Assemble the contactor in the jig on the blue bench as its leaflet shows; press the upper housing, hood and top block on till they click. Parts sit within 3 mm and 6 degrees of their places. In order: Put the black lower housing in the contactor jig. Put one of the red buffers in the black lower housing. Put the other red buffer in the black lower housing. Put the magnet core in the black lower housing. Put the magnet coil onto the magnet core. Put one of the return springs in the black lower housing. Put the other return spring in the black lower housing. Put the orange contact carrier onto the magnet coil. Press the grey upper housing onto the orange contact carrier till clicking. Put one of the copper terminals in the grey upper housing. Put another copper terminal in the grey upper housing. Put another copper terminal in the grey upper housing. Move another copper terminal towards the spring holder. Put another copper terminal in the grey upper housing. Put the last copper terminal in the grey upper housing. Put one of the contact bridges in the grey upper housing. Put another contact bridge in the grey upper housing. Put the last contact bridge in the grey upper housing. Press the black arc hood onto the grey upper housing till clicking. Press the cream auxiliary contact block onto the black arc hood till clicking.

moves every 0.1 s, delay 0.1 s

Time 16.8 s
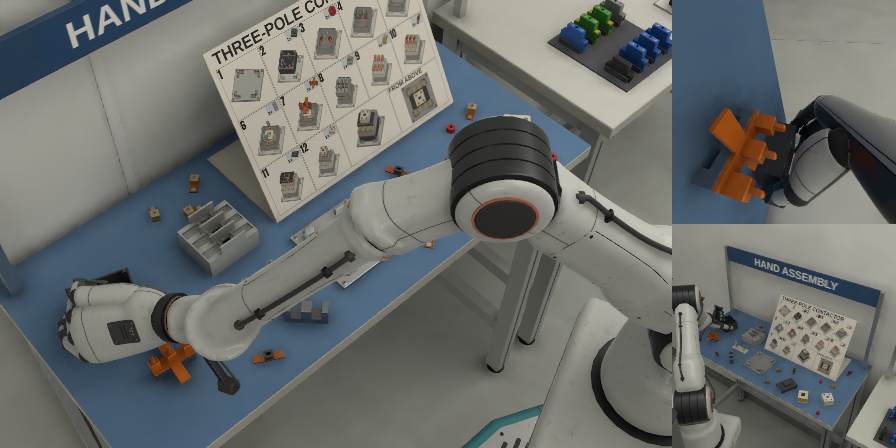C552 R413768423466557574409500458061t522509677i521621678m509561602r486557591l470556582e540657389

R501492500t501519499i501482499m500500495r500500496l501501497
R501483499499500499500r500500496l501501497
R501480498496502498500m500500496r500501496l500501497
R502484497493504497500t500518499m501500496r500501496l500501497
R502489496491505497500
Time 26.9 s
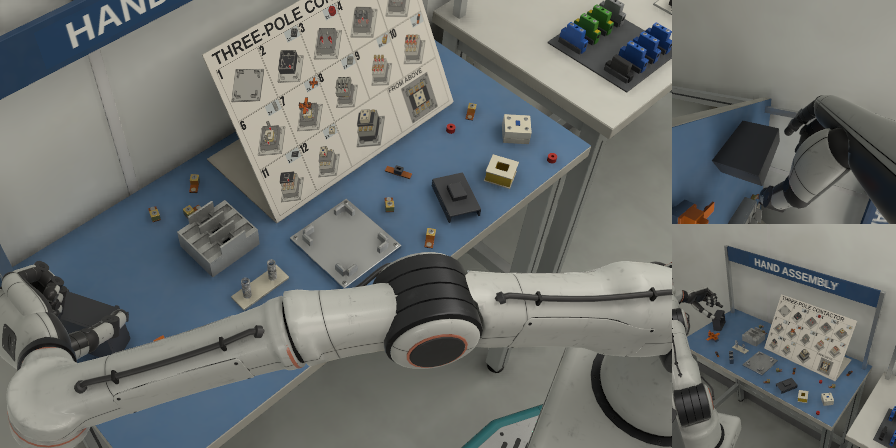C552 R408750412528557577406500534072t522503677i522630678m509562605r486557594l470555585e523689372

R501513501
R502513501
R502514501
R501513501
R501513500
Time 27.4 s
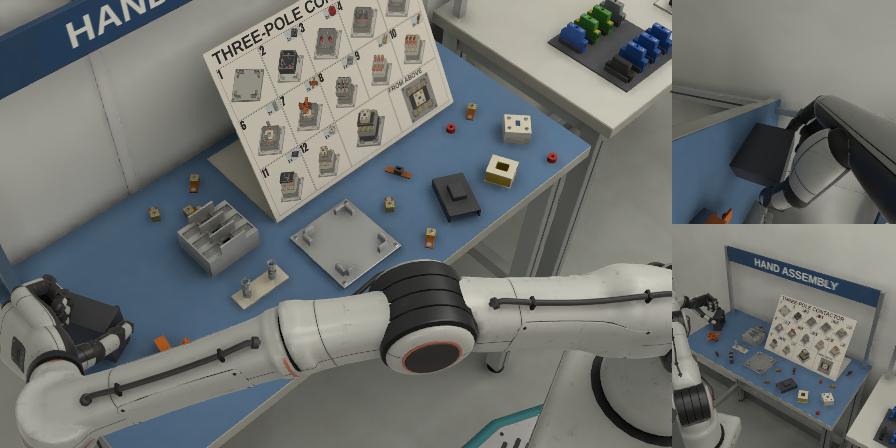C552 R408758413528557577406500534072t522503677i522630678m509562605r486557594l470555585e522692372

R501512500
R502511500
hold
R503505502
hold
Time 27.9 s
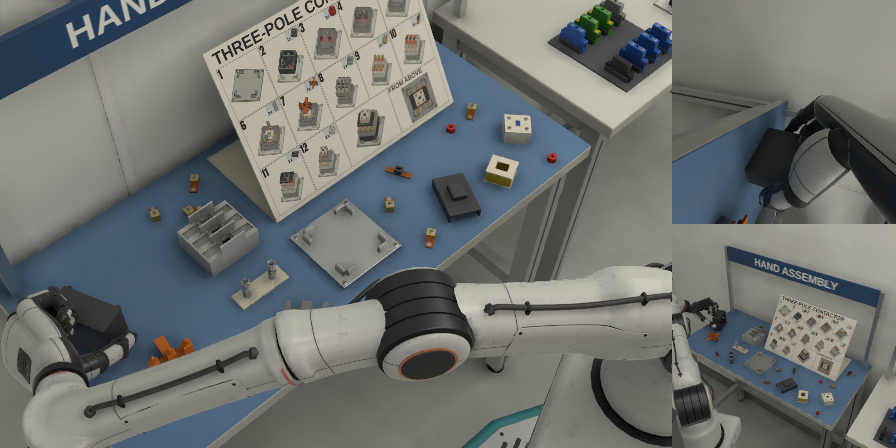C552 R408764412528557577406500534072t522503677i522630678m509562605r486557594l470555585e521695372

hold
hold
R501499501
Rt500506500i500496500
hold
Ri500496500
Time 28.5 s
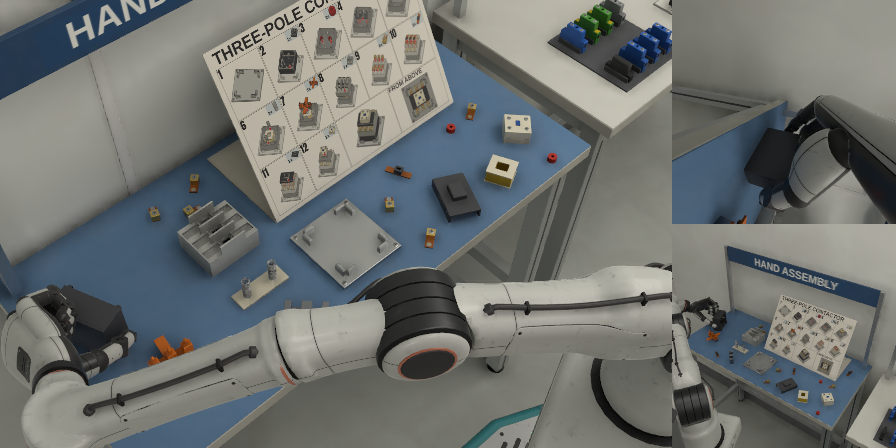C552 R408764413528557577406500534071t522503677i522629678m509562605r486557594l470555585e521696372

Rt500505500i500496500
Rt499500500i500496500
Ri500496500
Rt500504500
Rt500512500i500492500m500500497r500500497l500500497
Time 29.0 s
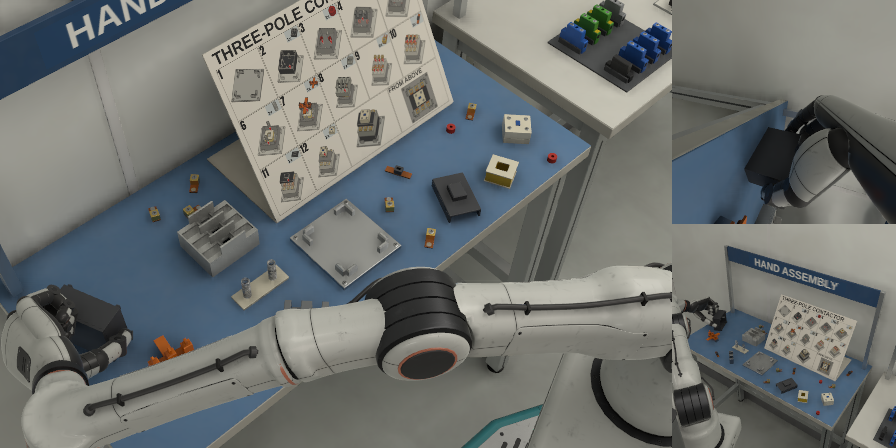C552 R408764413528557577406500534064t521508676i522624678m509562605r486557594l470555585e521696372

Rt501519500i501486500m500499495r500500496l501500496
Rt501519500i501483500r500500496
R502493500499500501500t501520499i501481499m500500495r500500496l501501496
R502485500498500501500t501519499m500500496r500500496l501501496
R501478502491500504500m500500496r500501496
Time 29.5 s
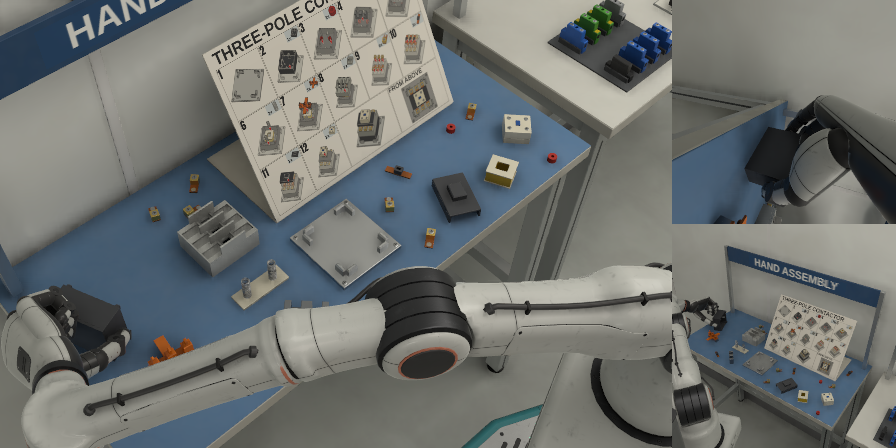C552 R408763412528558577406500534060t522511677i522623678m509561600r486557589l470556581e521695372

R502479504480500507500m500500496r500501496l500501497
R503483505473500510500m500500496r500501496l500501497
R504490506469500511500m500500496r500501496l500501497
R504494506468500512500m500500496r499501496l500501497
R504496506468501512500
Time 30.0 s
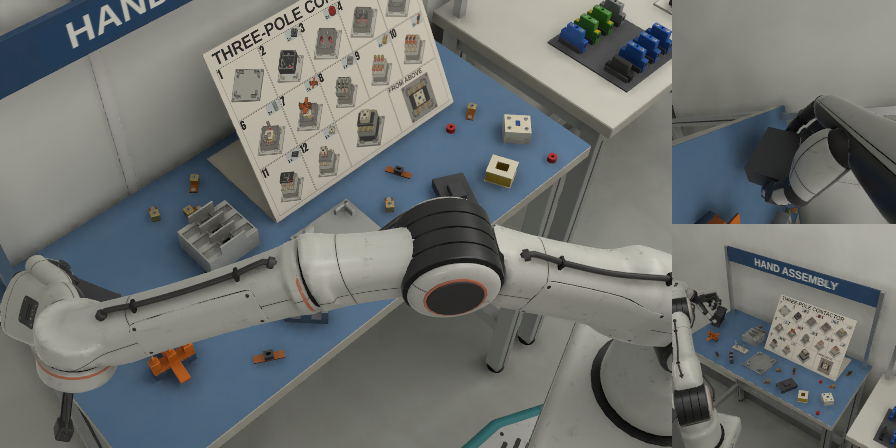C552 R408757413519584552406500533060t522511677i522623678m509562593r486558583l470558575e529673381

R504497506470501511500m500502498r499502498l500501498
R503498506473500510500
R502499506476500510500
R502499505479501509500
R502499505482501507500
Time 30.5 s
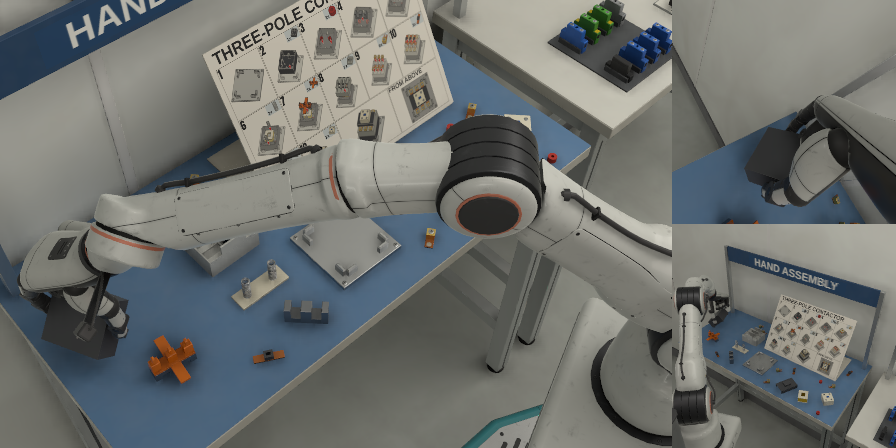C552 R408758413500600501406500533061t522511677i521623678m509564590r486560580l469559572e539659396

R502500505483500506500
R503501505483500506500
R503502505483500507500
R502502505483500507500
R502503505483501506500
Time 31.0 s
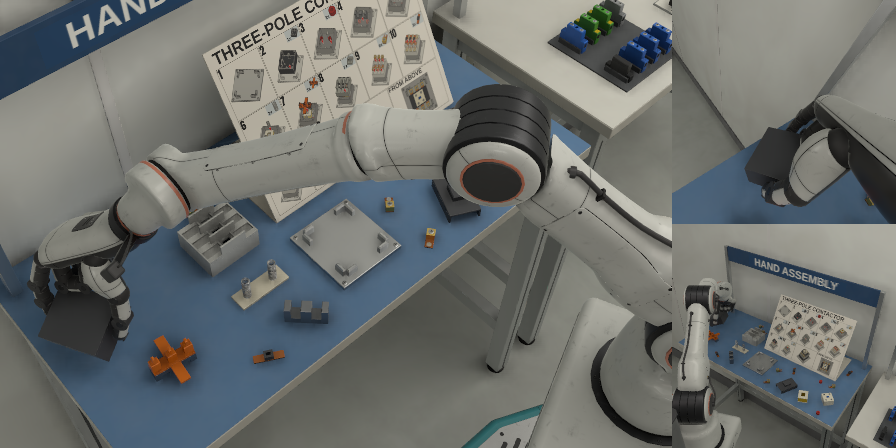C552 R409759413491596474406500533061t522511677i521623678m509564590r485560580l469559572e541658402

R502504504484501506500
R502511504485500506500
R502519504486500505500
R501522503490501504500
R501519501
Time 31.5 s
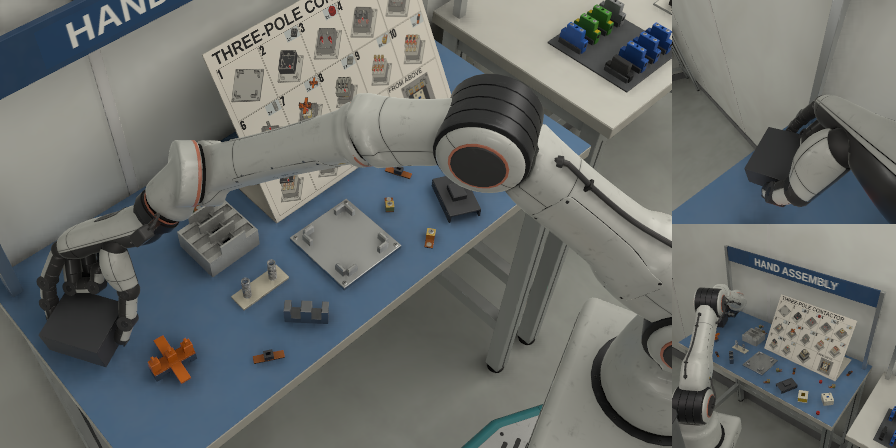C552 R409764414482584449406500533061t522511677i521623678m509564590r485560580l469559572e539663410

R502511500
R502510499
R502510499
hold
Rt500517499i500486500m500501500r500501499
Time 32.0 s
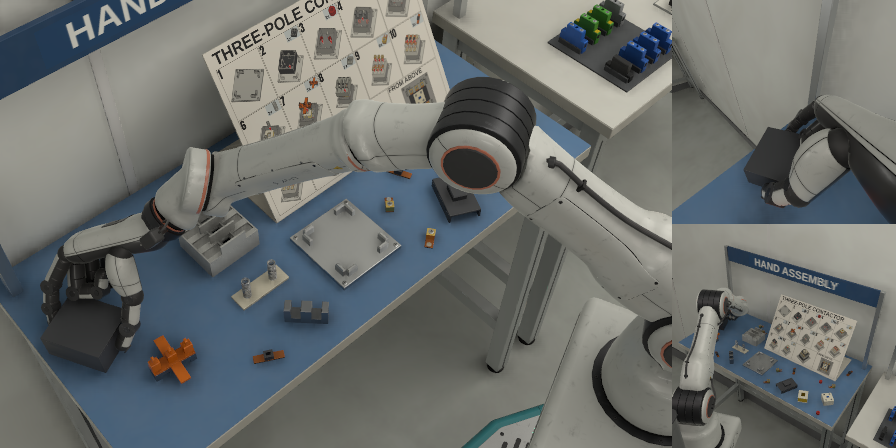C552 R408767414478582447406497534061t522510677i522621678m509563589r485560580l469559572e538665411

Rt500507500i500494500r500501500
Rt500499500i500501500m500499500r500499500
Rt500499500m500500501r500499500
Rt500499500i500502500m500500501
Rt500499500i500503500
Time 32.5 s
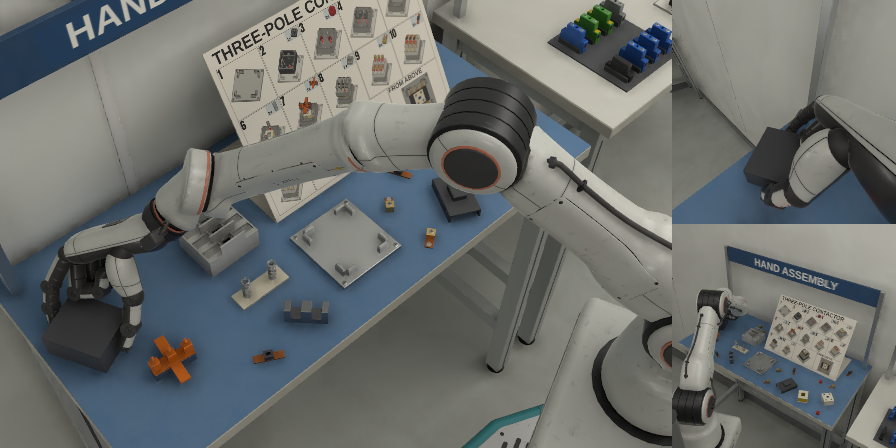C552 R408767415478583448406497535064t522507676i522622678m508563588r486559580l469559572e538665411

Rt500497500i500505500m500500502r500500501l500500501
Rt500494500i500507500m501500504r500499506l500499502
Rt499495500i499505500m501499512r500499505l501497508
Rt499499500m501500513r500498510l501498505
Rm500500513l502497505
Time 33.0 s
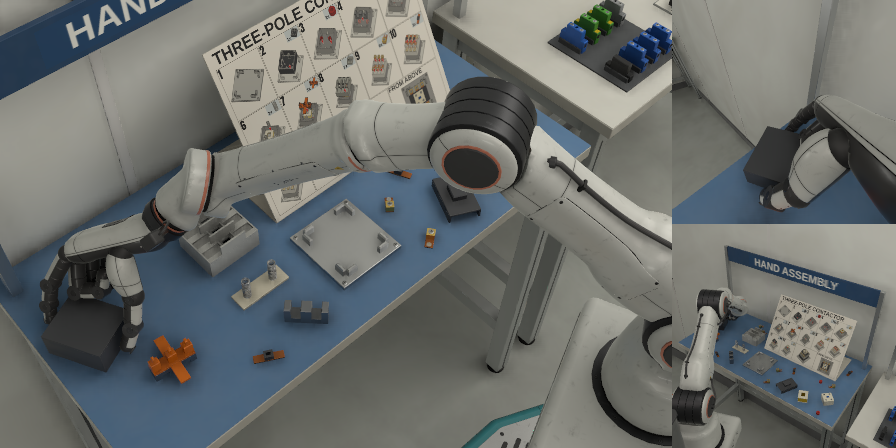C552 R408767415478583448406497535073t522501677i522629678m509561591r486558584l469557575e538664411

R503503498m500503516r500499506l501498504
R503494500t500501500m500504514r500500503
R505484510m500504511r500500503
R509476522m500501502l500501502
R511477524m500498494
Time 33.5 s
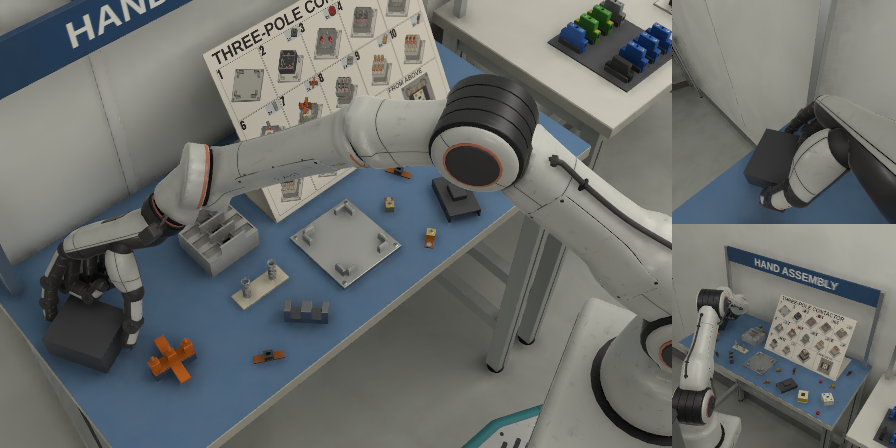C552 R409764416479582447406499535073t521503676i521630678m509564613r486557593l470554582e540663412

R509484518m500498492l500501502
R505492510
hold
hold
hold
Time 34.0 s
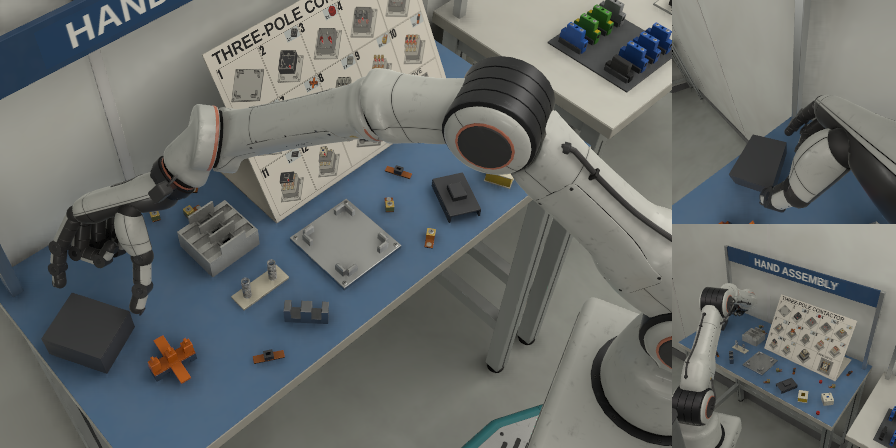C552 R412757424480582447406499534072t521503676i521630678m509562606r486557594l470555584e543661414

hold
R502494502498500501500
R502490504495500502500
R503493507490499503500
R504500509487499504500
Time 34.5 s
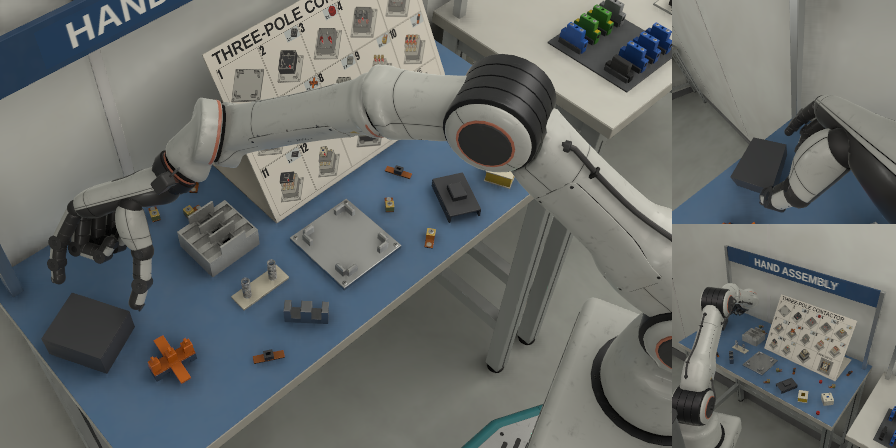C552 R413754425479579442406499534072t521503676i521630678m509562606r486557594l470555584e543660415

R503507508490500504500
R502509504
hold
R501501499
hold
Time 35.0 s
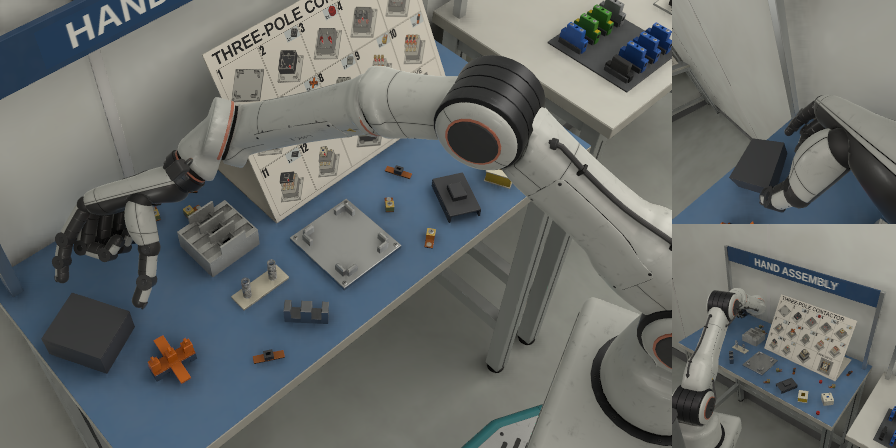C552 R413757427476571434406500534072t521503676i521630678m509562606r486557594l470555584e542665420

hold
hold
R499501494
R496504487
R495507483
R495509484
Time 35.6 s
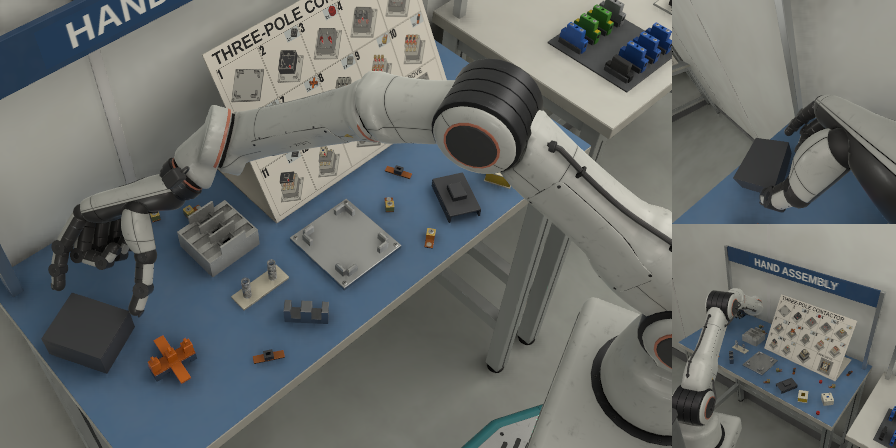C552 R412758423476571434406500534072t521503676i521630678m509562606r486557594l470555584e541665419

R497509487
R498510490
R498510492
R498510493
R498509493
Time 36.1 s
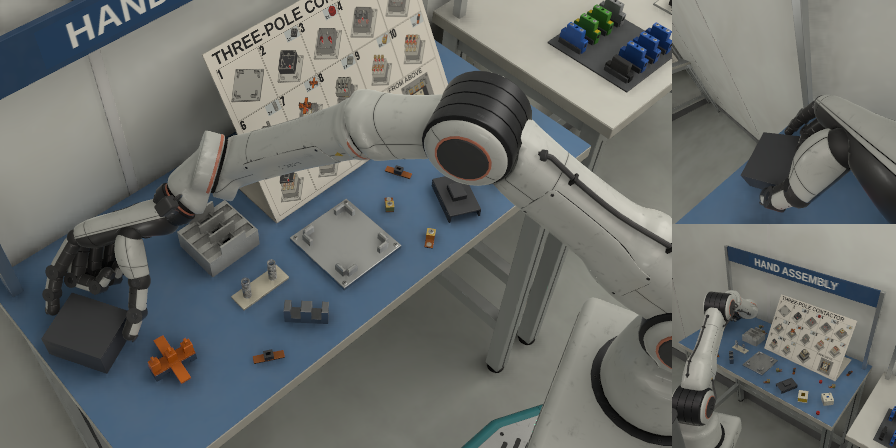C552 R409764417476571434406500534072t521503676i521630678m509562606r486557594l470555584e538668417

R499508494
R500504496
R501501499m500499499
hold
hold
Rt500503500i500496500
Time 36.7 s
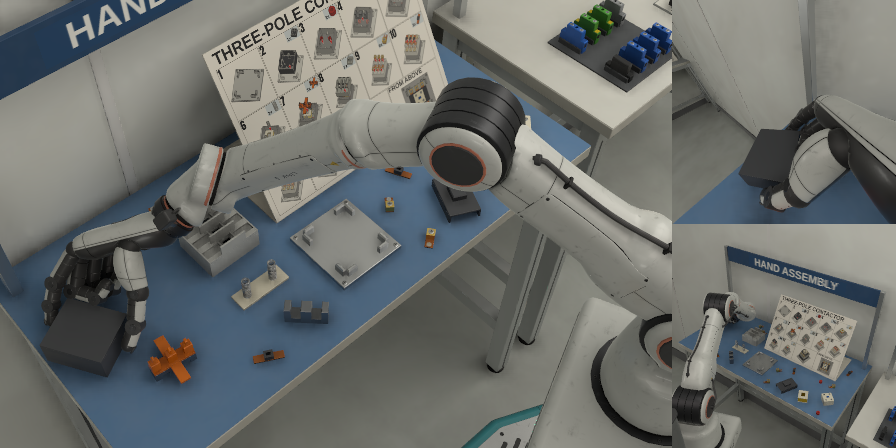C552 R409768415476571434406500534072t521503676i521630678m509562605r486557594l470555584e537669416

Rt500506500i500494500
Ri500494500
Rt500505500i500494500
Rt500500501i500494500
Rt500501500i500499500
Rt500508500i500493500m500500499r500501498l501500499
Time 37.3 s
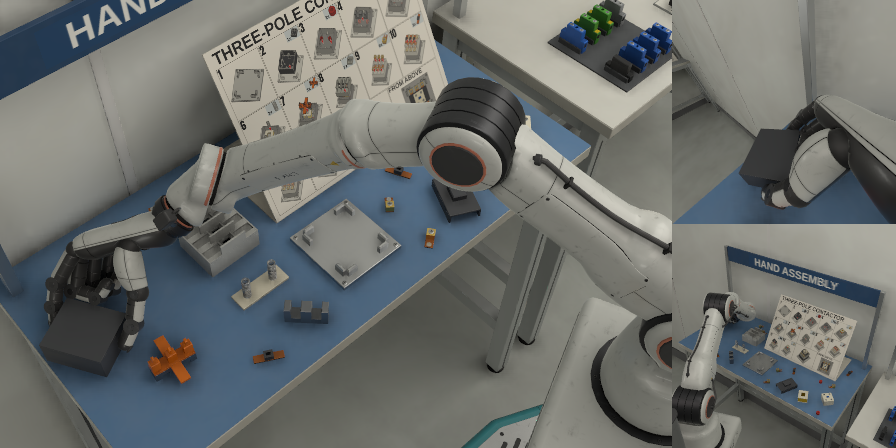C552 R409768415476571434406500534064t521507677i521622678m509561605r486557594l470555584e537669416

Rt500517499i501488500m500500496r500500496l501501496
R501498501t501520500i502482500m500500495r500500496
R503494507m500500495r500500496l501501496
R506489515t501519499i501480499m500500495r500500496l501501496
R511482527502500499500m500500496r500500496
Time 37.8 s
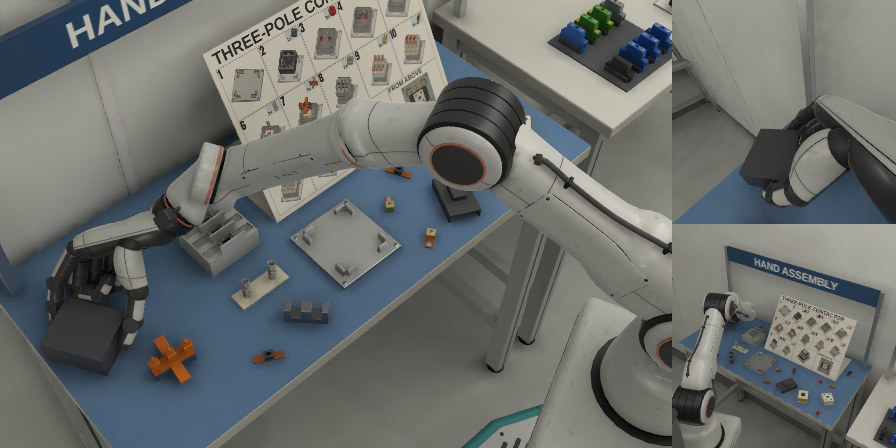C552 R409767416476571434406500534060t521510677i522622678m509562600r486557590l470556580e537669417

R514477535505500498500m500500496r500501496l500501497
R513475534514500495500m500500496r500501496l500501497
R510477526523500491500
R505482514525499490500m500500496r499501496l500501497
R502488507524499491500
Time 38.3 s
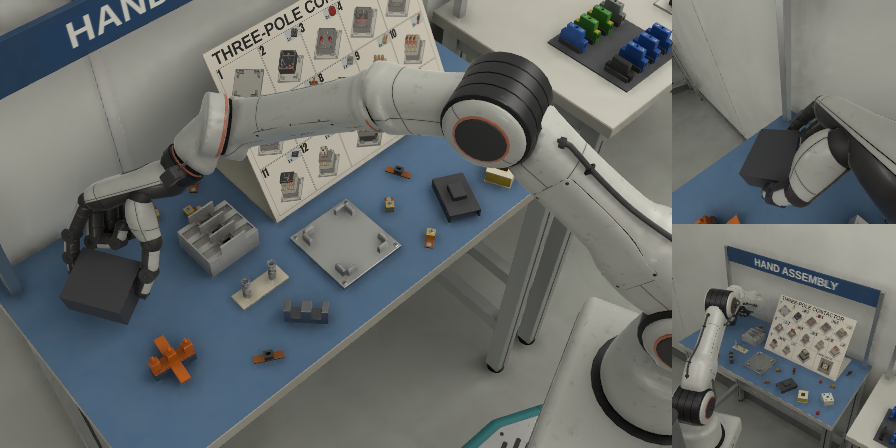C552 R415757432481584449406500534060t521510677i521621678m509562594r487558584l470558575e544661417

R500492503523500492500m500501497r499501497l500501498
R499493500522500493500
R498494498521499493500m500502498r500502499
R498496497520499493500
R499496497520500493500
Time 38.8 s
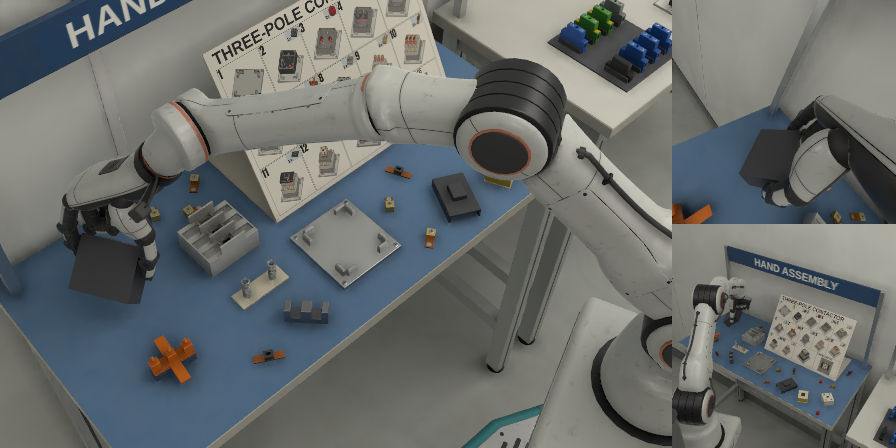C552 R416754436494599486406500534061t521510677i521621678m509563590r486559580l469559573e544656408

R499497496520500493500r499502499l500500499
R498497496521499492500
R498499495522499492500
R497500495524500492500
R497501495526500491500
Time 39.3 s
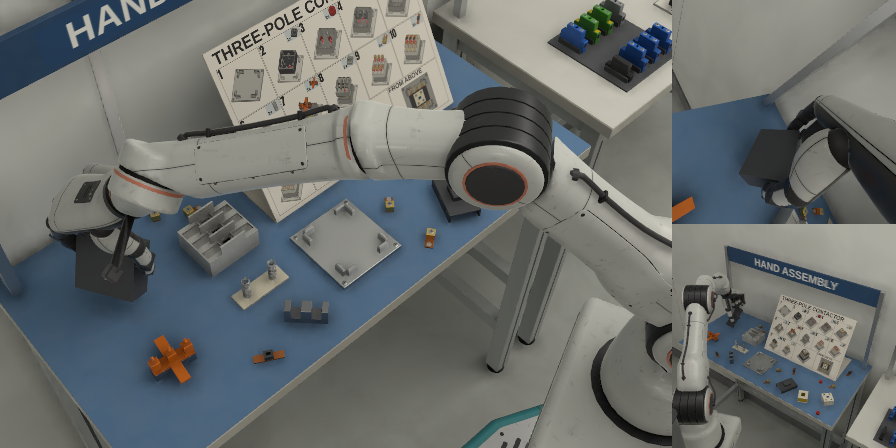C552 R415753437508597522406500534062t521510677i521621678m509564589r485561579l469559572e540658399

R497502495529499490500
R498504495530499489500
R498505495531500489500
R498511496526500491500
R499518497518499493500
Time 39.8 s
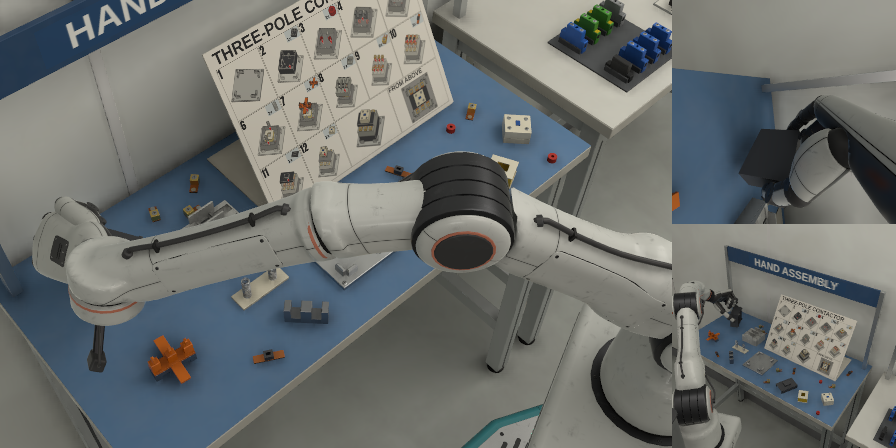C552 R414754437523572566406500534062t521510677i521621678m509564589r485561579l469559572e530671387

R500521499511499496500
R501519499
R501512499
hold
R502506500
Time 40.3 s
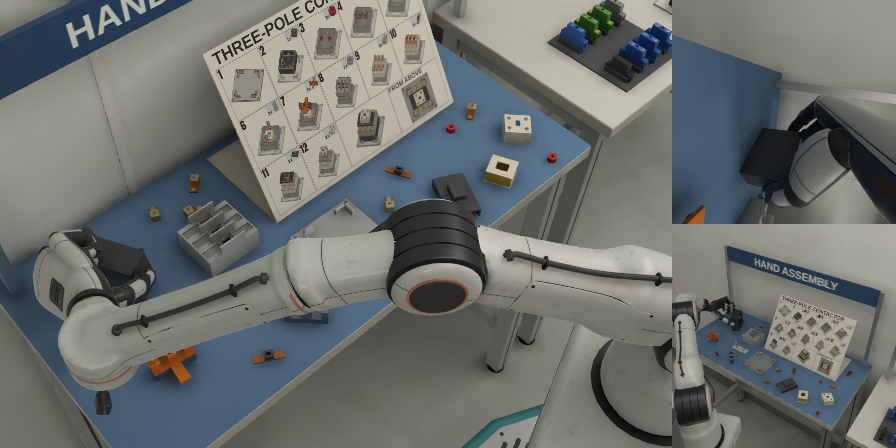C552 R414761437527557578406499533062t521509676i519621678m509564589r485561579l469559572e525681383

R502505500
Ri503482500
Rt500509500i502492500
Rt501500500i500501500
Rt500499500
Rt501499500i500502500
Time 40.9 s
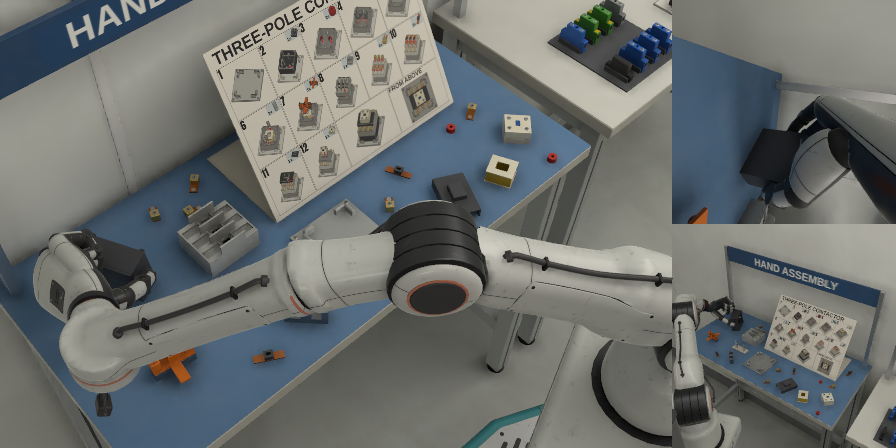C552 R414762437526557578406498533064t521507676i519622678m509564589r485561579l469559572e525681383

Rt501498500i500502500
Rt501497500i500503500
Rt500494500i501508500m500498507r500500504l500499502
Rt500496500i502506500m500497510r500497508l501497508
Rt500498500m500499512r500498505l501498506
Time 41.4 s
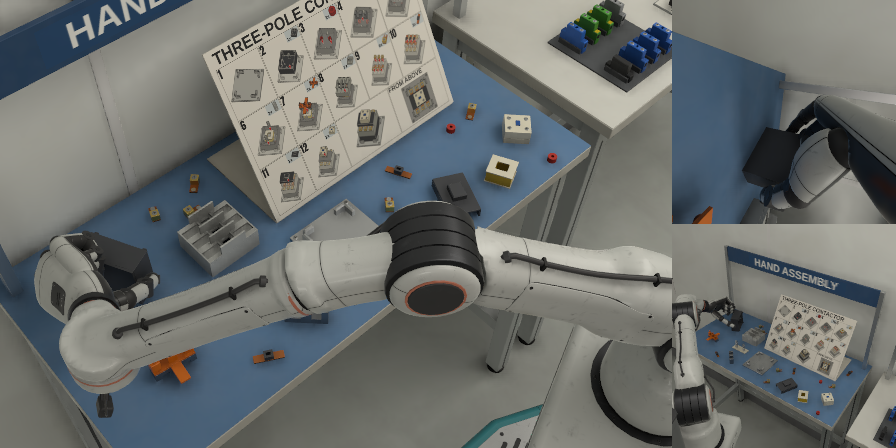C552 R414763437527557577406500533071t521503676i520628678m509562592r485561581l468559573e524682383

Rm500500509r500497508l501498508
R501494500t500501500m500501506r500498506l501499506
R501486499m500500504r500499506
R497483488
R492488474r500500502l501500501
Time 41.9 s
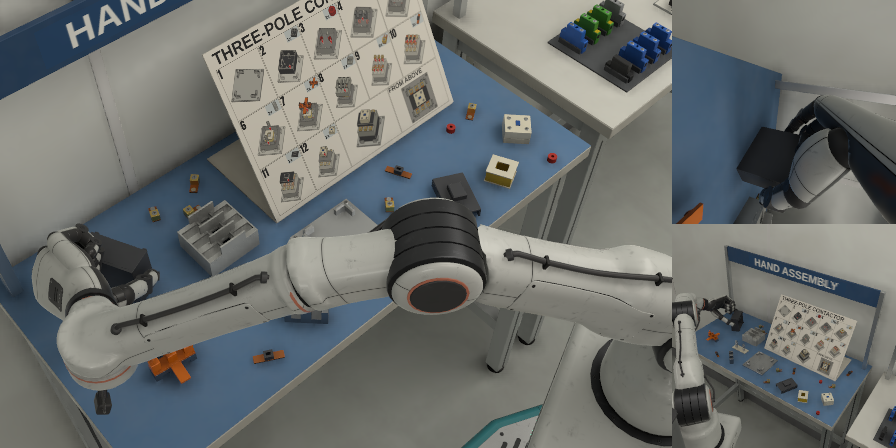C552 R414759436527557578406499533072t521503676i521630678m509562605r485557592l469555584e525681383

R490494469
R492497475
R496498487
hold
hold
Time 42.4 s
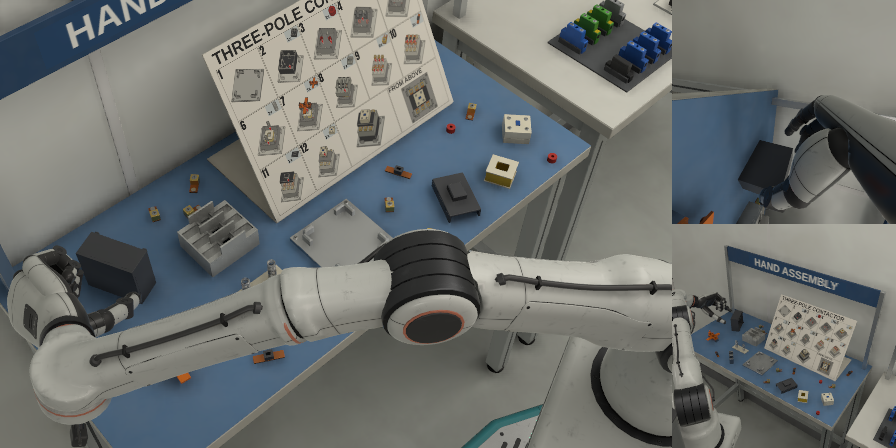C552 R409757424527557577406500533072t521503676i521630678m509562605r486557593l470555584e523687377

R502497501t500502500i500498500
R503493503500499500500
R506489507500498500500t500508501i500492501m500500499r500500499l500500499
R510492518500498500500t500503500i500496500m499500500r500500501l501500500
R513497529500497500500t500506500i500494500r501500500l501500500
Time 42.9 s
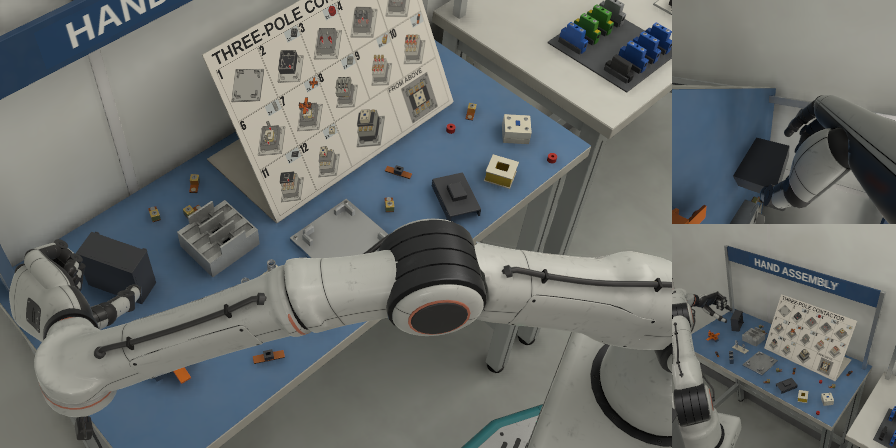C552 R410754426526557578405500531065t521507677i521625678m509562605r486557593l470555584e524683378

R514503534t500514500i501486500m500500497r500500497l500501497
R512505532t500501500i500501500m500500501r500500501l500500501
R509505524t500498500r500500501l500500501
R507503517t500493500i500508500r500500502
R504500508t500497500i500503500
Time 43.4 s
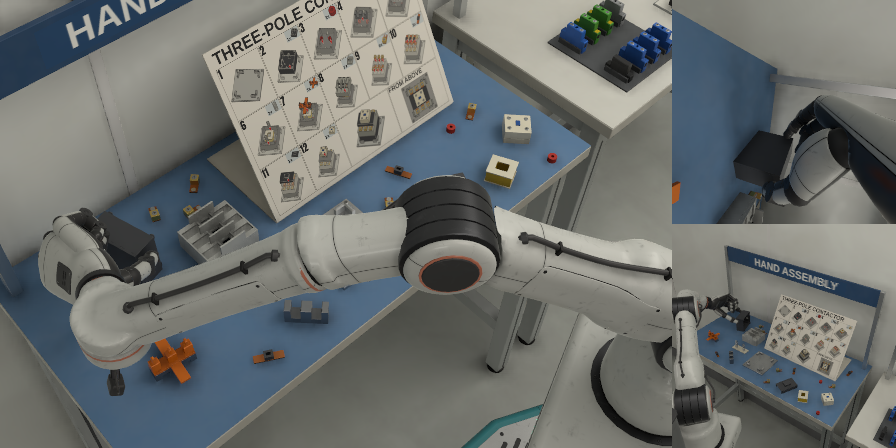C552 R416757442524557579404500529062t521510677i521624678m508561606r486557594l470555585e528674386

hold
Ri500499500
hold
R501498502
R501493508
R501489517500502500500
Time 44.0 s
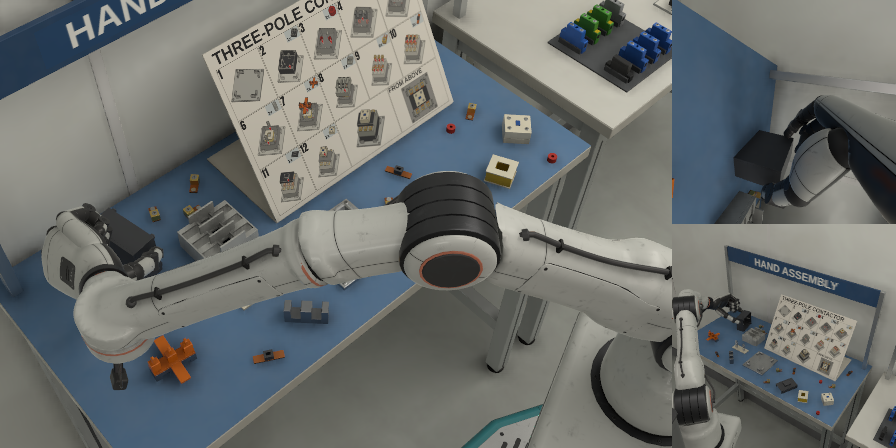C552 R416757443524557579404500529063t521509677i521624678m508562606r486557594l470555585e528674386

R501489531499504500500
R501495540499504500500
R501503532500503501500
R501510515
R501508504
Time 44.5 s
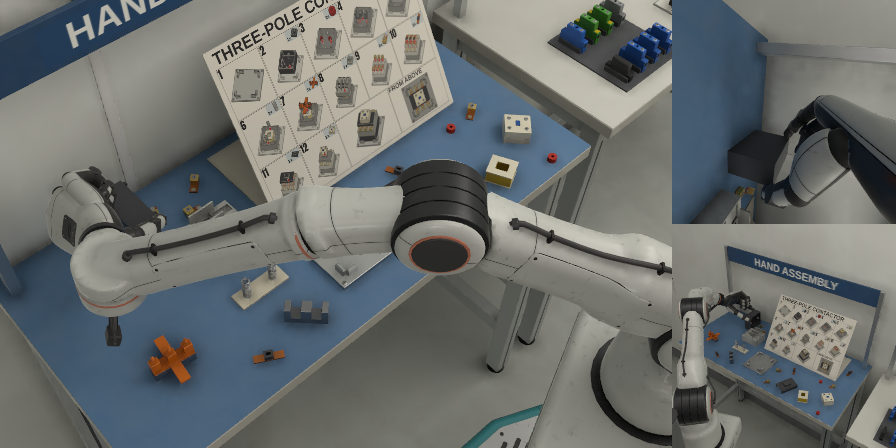C552 R416755458529558577406500535063t521509677i521624678m508562606r486557594l470555585e527676393

R501502502500500500500
hold
hold
R502499500
R506498500
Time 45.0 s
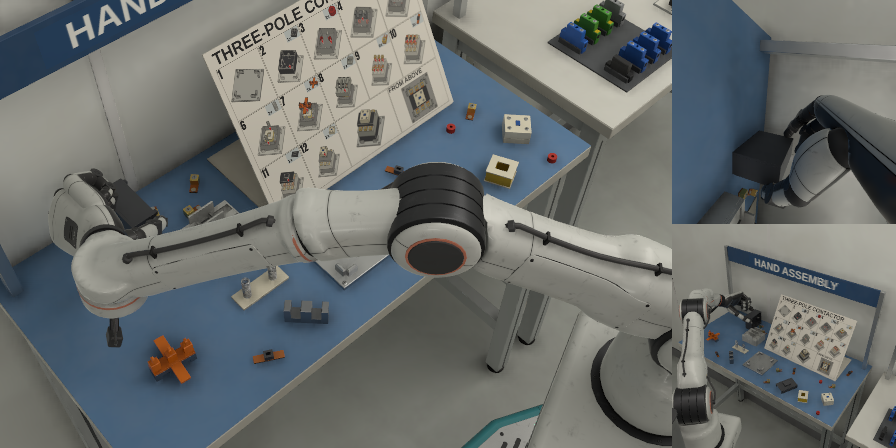C552 R416757459529557577406500535063t521509677i521624678m508562606r486557594l470555585e526678393

R513497501
R523495502
R533494502
R533494502
R526495502
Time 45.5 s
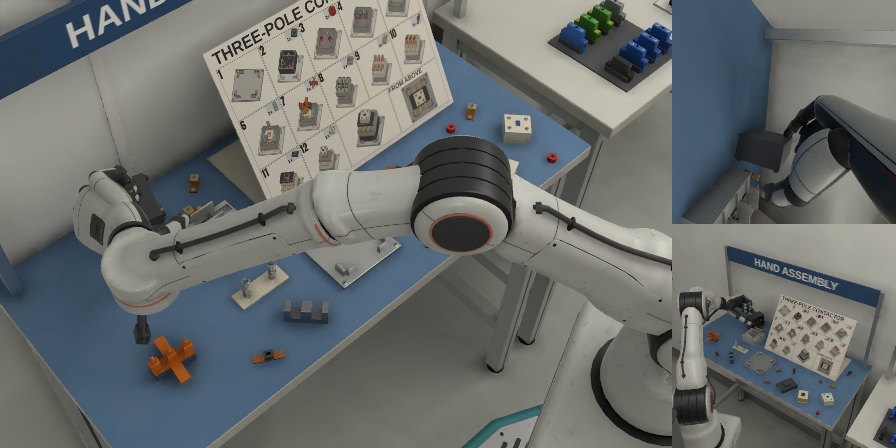C552 R429755459528557577406499534063t521509677i521624678m508562606r486557594l470555585e534665393

R515497501
R507498500
hold
hold
hold
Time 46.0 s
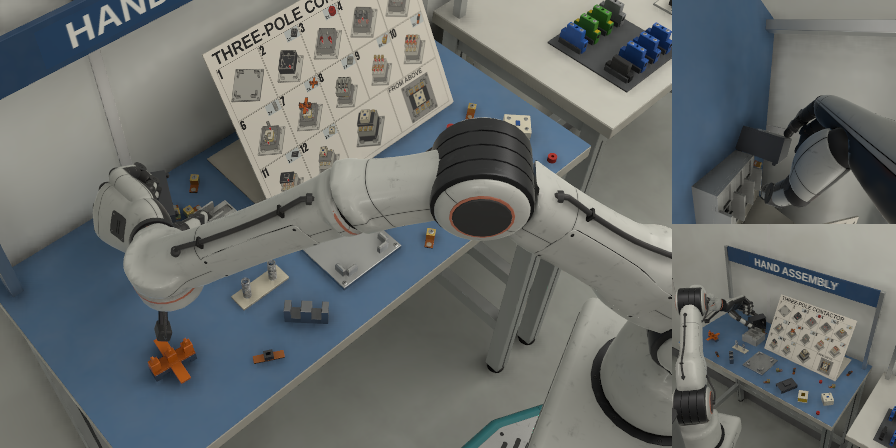C552 R432754460528558577406500535063t521509677i521624678m508562606r486557594l470555585e536662393

R500499500
R500499499 B500499500
R499499498 B499497500
R499499497 B499495500
R498499496 B499494500
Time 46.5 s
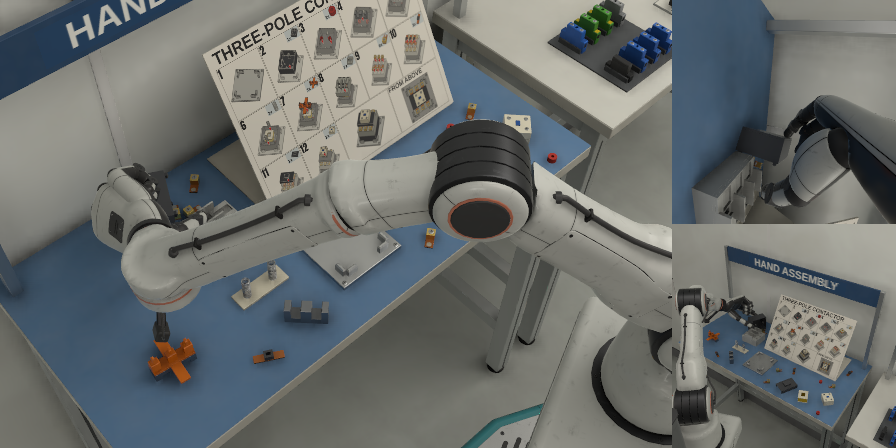C552 R432754459529557577406500535063t521509677i521624678m508562606r486557594l470555585e536662394

R497499495i500499500 B499493500
R496499493 B498492500
R495499492 B498490500
R494499491i499499500 B497489500
R493499491 B497488500
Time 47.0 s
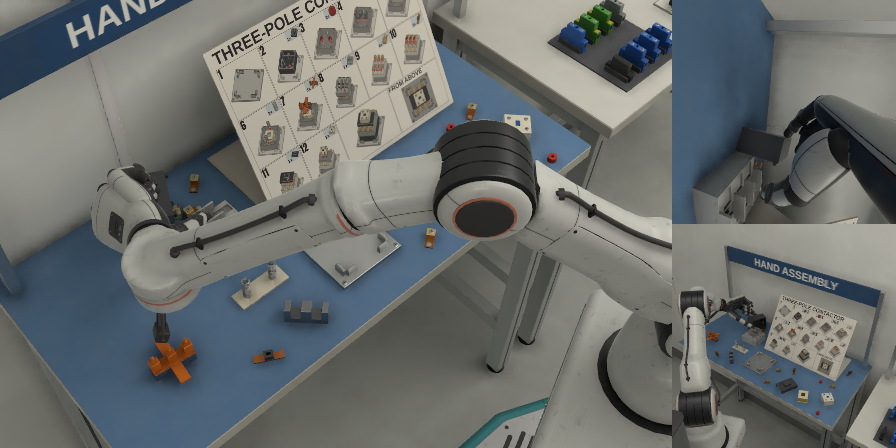C552 R432754459529557577406500535063t521509677i521624678m508562606r486557594l470555585e537664395

R493498490 B497487500
R492499489 B498486500
R492499489 B497486500
R491499488i501499500 B497485500
R492499487 B497484500
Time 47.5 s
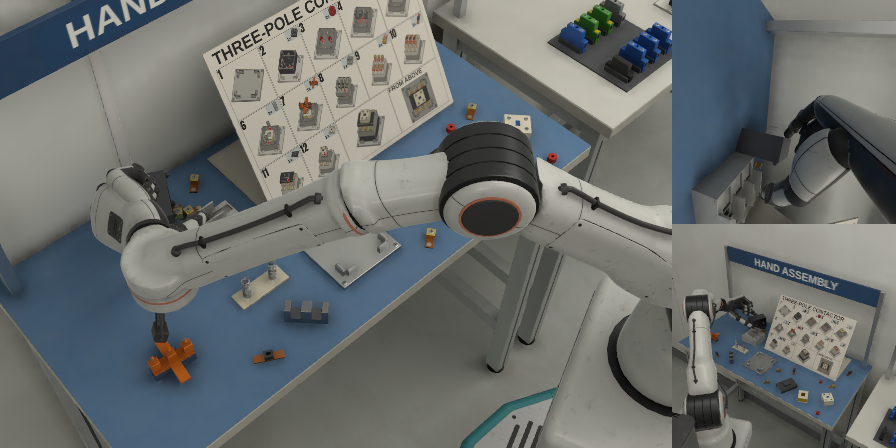C552 R432754459529557577406500535063t521509677i521624678m508562606r486557594l470555585e539668398

R491499488 B497484500
R491499488i500501500 B496484500
R491499487i500501500 B496484500
R491498487 B497484500
R490499487 B497484500
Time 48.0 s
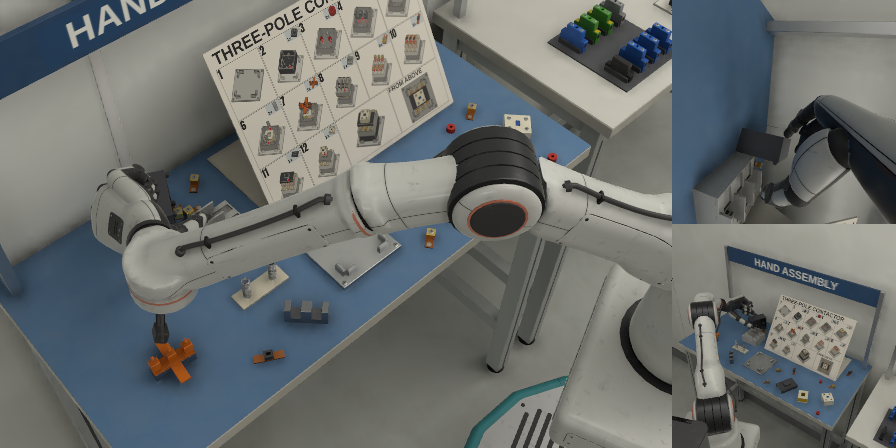C552 R432754459529557577406500535063t521509677i521624678m508562606r486557594l470555585e542675403

R491499488 B497484500
R492499487 B497485500
R491498488 B497485500
R492499489 B497486500
R493499490 B497487500
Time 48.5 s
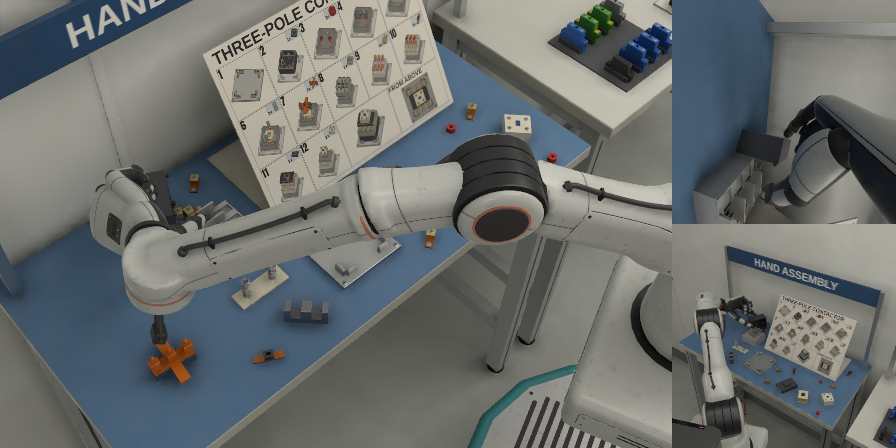C552 R432754458529557577406500535063t521509677i521624678m508562606r486557594l470555585e544680406

R493499490 B497488500
R494499491 B498489500
R495499492 B498490500
R496499494 B498491500
R497499495 B498492500
